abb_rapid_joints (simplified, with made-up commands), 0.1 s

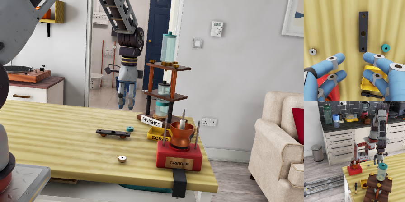R joints 24 39 94 -1 47 -23, 779 -245 158, 0 -1 -100, 100 -1 0, 33, tips 19 -25 146, 18 24 146, -18 24 146, -18 -24 146. Torso joints 507. Base. Camera -230 -342 454, 96 0 -26, 3 -100 10
MoveAbsJ [23.8,38.8,93.5,-0.7,47.3,-22.6], v10, fine, tool0;
g_MoveTo 32.7;
Set_thumb [18.6,-24.9,146.1];
Set_index [18.4,23.8,146.1];
Set_middle [-18.4,24.2,146.3];
Set_ring [-18.4,-23.8,146.2];
Set_torso [507.0];
Set_base [0.0,0.0,0.0];

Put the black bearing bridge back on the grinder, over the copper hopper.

MoveAbsJ [20.4,42.5,92.7,-0.5,44.3,-19.5], v300, fine, tool0;
g_MoveTo 34.9;
Set_thumb [18.6,-25.7,146.2];
Set_index [18.4,25.5,146.5];
Set_middle [-18.4,26.2,146.7];
Set_ring [-18.4,-25.5,146.5];
